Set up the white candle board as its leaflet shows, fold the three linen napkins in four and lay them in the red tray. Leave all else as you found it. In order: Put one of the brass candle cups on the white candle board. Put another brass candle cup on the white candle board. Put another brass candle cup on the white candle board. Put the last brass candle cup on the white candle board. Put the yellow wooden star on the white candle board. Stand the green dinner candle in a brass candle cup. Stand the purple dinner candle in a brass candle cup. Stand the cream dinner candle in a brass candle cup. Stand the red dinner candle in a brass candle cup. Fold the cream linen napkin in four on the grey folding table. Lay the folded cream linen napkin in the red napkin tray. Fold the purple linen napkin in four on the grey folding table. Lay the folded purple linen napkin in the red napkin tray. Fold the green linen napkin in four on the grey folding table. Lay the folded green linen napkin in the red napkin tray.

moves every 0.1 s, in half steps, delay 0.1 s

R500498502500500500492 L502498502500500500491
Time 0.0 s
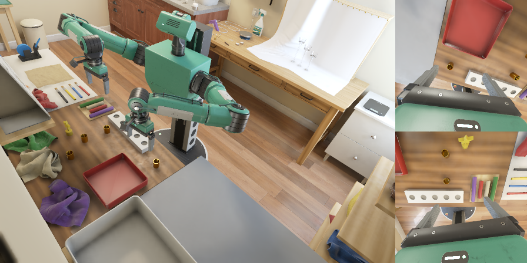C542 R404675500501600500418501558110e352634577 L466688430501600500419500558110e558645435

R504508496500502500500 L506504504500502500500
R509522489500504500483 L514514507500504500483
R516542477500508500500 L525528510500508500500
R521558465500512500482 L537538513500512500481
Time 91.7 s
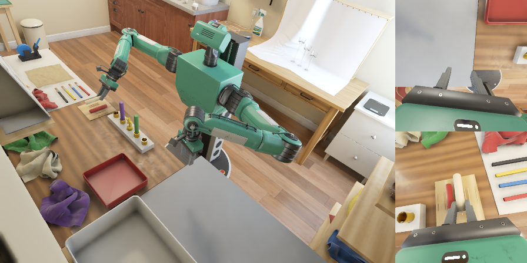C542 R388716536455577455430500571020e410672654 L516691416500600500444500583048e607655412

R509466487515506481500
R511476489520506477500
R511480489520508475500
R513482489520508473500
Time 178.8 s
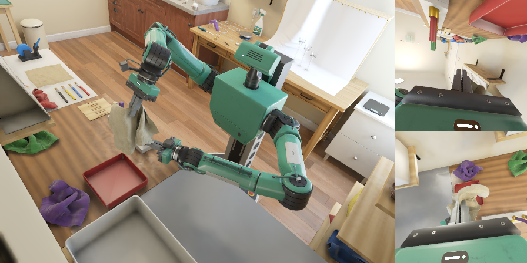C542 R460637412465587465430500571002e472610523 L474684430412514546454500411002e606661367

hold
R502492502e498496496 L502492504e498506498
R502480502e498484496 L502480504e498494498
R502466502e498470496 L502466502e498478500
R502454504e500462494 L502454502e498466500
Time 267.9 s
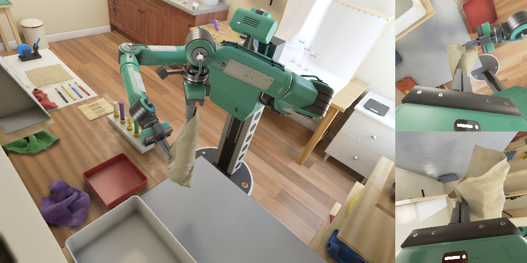C542 R503665391560534428577500564002e442636520 L513616394500600500486500599002e604589400

B458506565
B457506568
B458505568
B461505563
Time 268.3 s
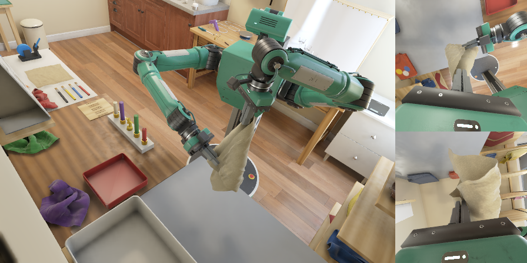C542 R548665390573534441563500578002e462636504 L558615394499600500468499595002e644589418

B466505554
B474504542
R496498502 B483503528
B493502512
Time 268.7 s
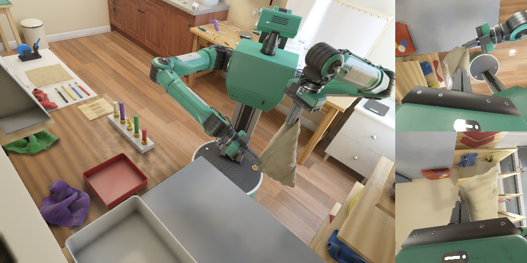C542 R584665395582534454549500587002e480636493 L594615401499600500452499588002e674590438

hold
hold
hold
hold
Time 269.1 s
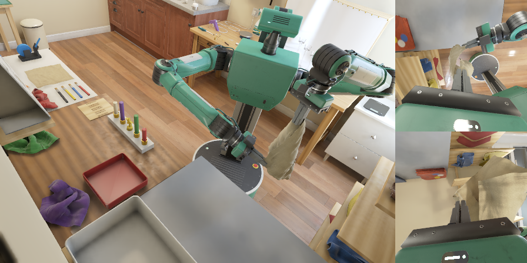C542 R587665395583534456547500588002e483636492 L597616401499600500450499587002e677590441

hold
hold
hold
hold
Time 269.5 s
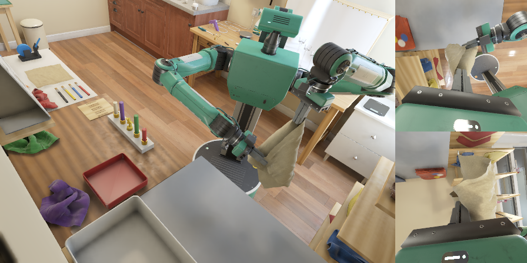C542 R588665396583534455547500588002e483636492 L597615402499600500450500587002e678590441

hold
hold
hold
hold
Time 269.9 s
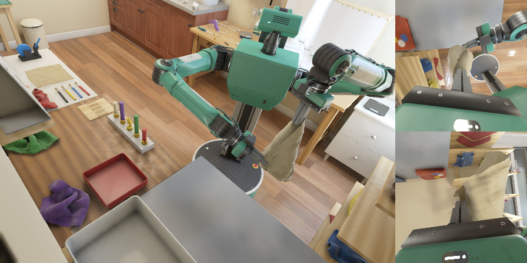C542 R588665396583534455547500588002e483636492 L597616402499600500451500587002e678590441

hold
hold
hold
hold
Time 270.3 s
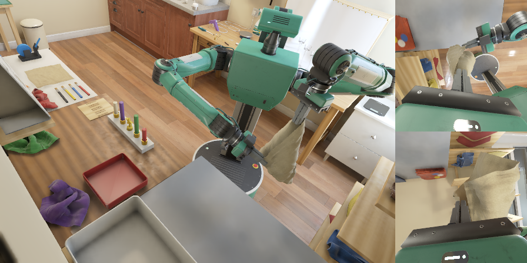C542 R588665396583534455547500588002e483636492 L597616402499600500451500587002e678590441

hold
hold
hold
hold
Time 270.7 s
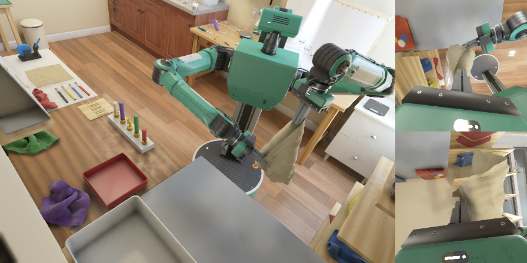C542 R588665396583534455547500588002e483636492 L597616402499600500451500587002e678590441

hold
hold
hold
hold
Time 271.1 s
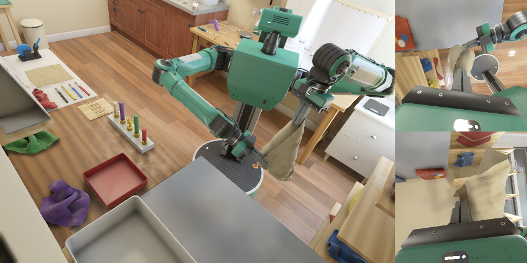C542 R588665396583534455547500588002e483636492 L597616402499600500451500587002e678590441

hold
hold
hold
hold
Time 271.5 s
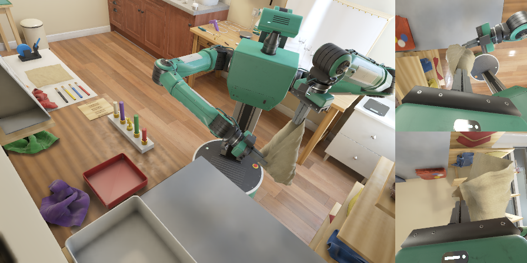C542 R588665396583534455547500588002e483636492 L597616402499600500451500587002e678590441

hold
hold
hold
hold
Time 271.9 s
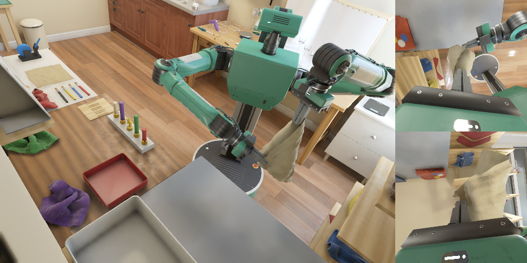C542 R588665396583534455547500588002e483636492 L597616402499600500451500587002e678590441

hold
R494496504500496504500 L497502508498498502500
R486494505497490510500 L491508511496498504500
R476490504497486516500 L487512515496498506500
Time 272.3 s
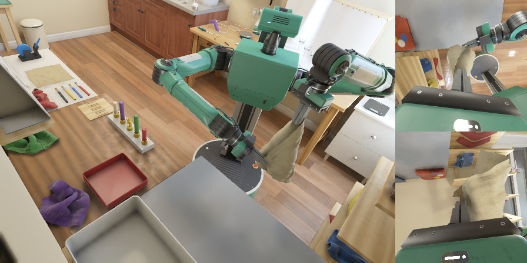C542 R587665396583535456546501589002e483636492 L597616402499600499450500587002e678590441

R470490502497482520500 L483516519495496508500
R466490503496480524500 L478520522493494510500
R464490503496478524500 L478522522493494510500
R464488503496478524500 L480520523493496510500
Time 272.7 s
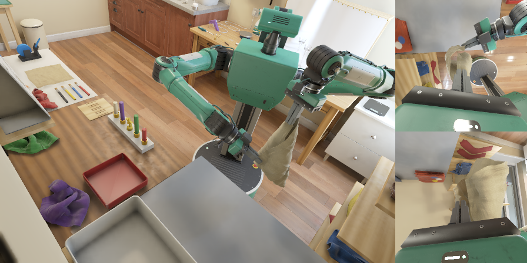C542 R581663396582546466534509594002e483633492 L593620406493600495448501585002e681591441

R464490503496478524500 L478520522493496510500
R464490503496478524500 L478522522493496510500e508502501
R462488503496480524500 L478522520493496510500
R462488503496480526500 L480520523493494510500
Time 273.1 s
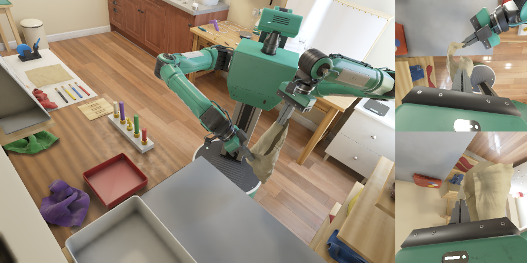C542 R573661396577560478516516598002e486628491 L588625410486599490445501583002e684592441

R462490503496478526500 L480520523493494510500
R462490503498478524500 L478520520491496509500
R462490503498478524500 L478520522493496510500
R462488501496478524500 L478520522493496510500
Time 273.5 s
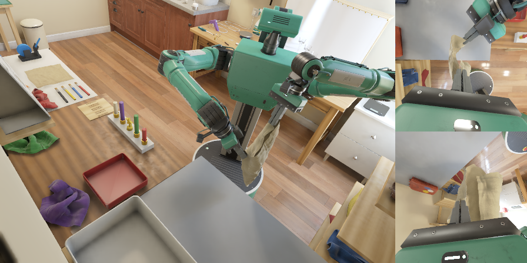C542 R564659396567573488496519598002e490623489 L584630414480597483441502581002e685592441

R462488501496478524500e531474488 L480520523493496510500
R460488503496478524500 L480520523493494510500
R460488503496480526500 L478520522493494510500
R460488501496480526500 L478520522491496509500
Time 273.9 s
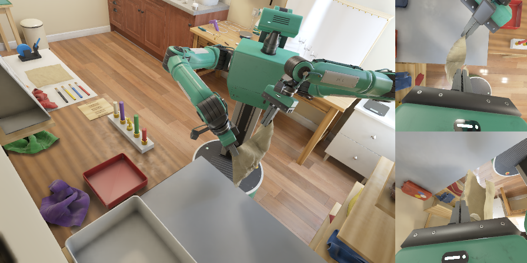C542 R555657396554584497476519595002e495617487 L579635419474594478438501579002e686593441

R458488501496478524500 L478520520491496509500
R460488501496478524500 L478520520493496510500e492496501
R460488501496478524500 L478520522493494510500e492496501
R460486501496478524500 L480520525493494510500e490500497
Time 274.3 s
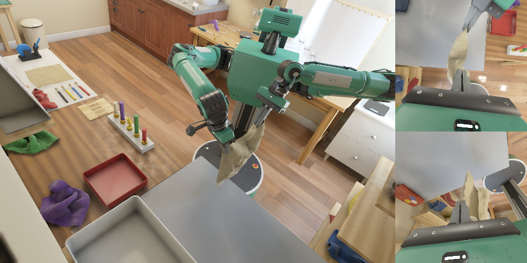C542 R546655396538593502458515590002e500613485 L574641423468590471436501577002e685593441

R458486501496478524500 L480520523493496510500e488500497
R458486501496478524500 L478520520493496510500
R460488499496480524500 L480520521493496510500
R464488499496482522500 L482518521493496508500
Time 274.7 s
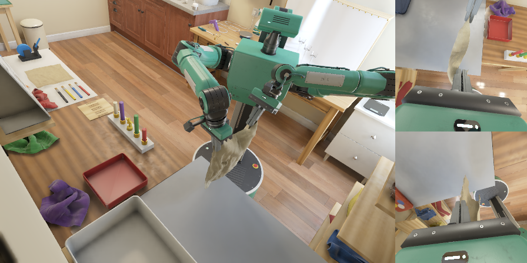C542 R537652396520598504441508581002e505609484 L570645427463586465433501574002e683592441

R470488500497484518500 L485514519495496508500
R478492502499488514500 L489510513496496506500
R486496503499492510500 L493506508
R494496502
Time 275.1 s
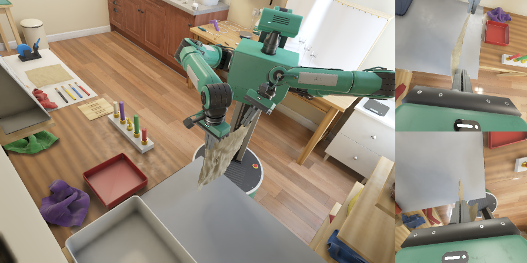C542 R530650395506600504432501573002e507607484 L566649431459582461431500572002e680591440

hold
hold
L500498504
hold
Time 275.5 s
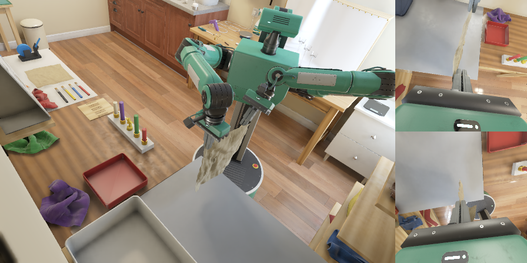C542 R529649395504600504430500572002e508607484 L566649431459582460430500572002e680591440

hold
hold
hold
hold
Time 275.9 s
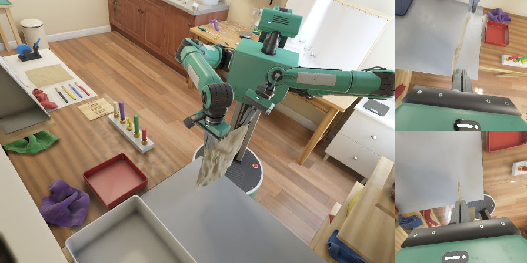C542 R529649395504600504430500572002e508607484 L566649431459582460430500572002e680591440

hold
hold
hold
hold
